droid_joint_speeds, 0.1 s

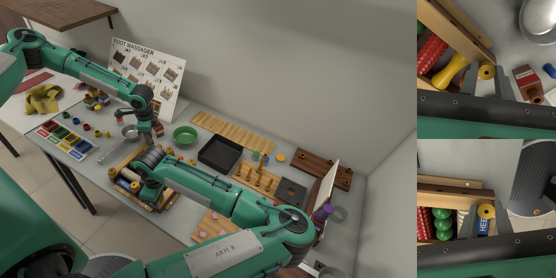R joints 80 33 -95 129 77 -87 166, 390 -83 67, -1 0 -100, -94 -35 0, 25. L joints 99 33 -114 102 93 -69 -165, 573 145 67, 0 0 -100, 79 62 0, 26. Torso joints 600. Base. Camera 149 -403 780, 59 36 -73, 58 -81 6

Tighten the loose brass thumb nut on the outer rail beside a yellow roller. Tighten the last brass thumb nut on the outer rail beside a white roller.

[-0.01, 0.02, 0.00, 0.00, -0.01, 0.01, 0.01, 1.00, 0.00, 0.00, 0.00, 0.00, 0.00, 0.00, 0.00, 1.00, 0.000, 0.000, 0.000, 0.00]
